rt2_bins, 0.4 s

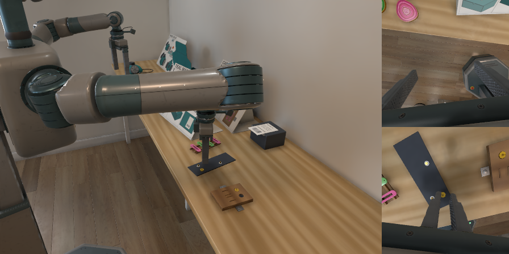R 532 -254 65, 0 -1 -100, -63 -77 1, 20. L 540 460 255, 0 0 -100, 0 -100 0, 128. Base. Camera -47 -918 665, 54 70 -46, 79 -61 0

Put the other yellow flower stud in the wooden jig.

0 128 129 127 127 127 126 216 128 128 128 128 128 128 0 128 128 128
